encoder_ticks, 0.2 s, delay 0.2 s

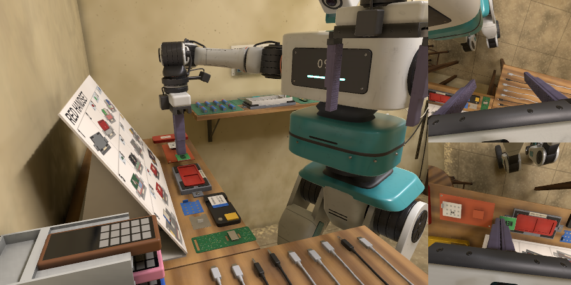R joints 99 64 -91 118 -83 95 -105, 392 -281 46, -1 -1 -100, 35 94 -1, 1. L joints 133 48 -91 121 131 -101 77, 293 179 219, 0 0 -100, 0 100 0, 128. Torso joints 284. Base. Camera 819 423 358, -58 -74 -34, -78 62 -4
3170,2774,1013,3391,1098,3126,855,1,3564,2598,1009,3429,3540,902,2920,128,284,0,0,2048

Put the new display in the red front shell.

3167,2590,1006,3306,1103,3098,962,0,3564,2598,1009,3429,3540,902,2920,128,284,0,0,2048
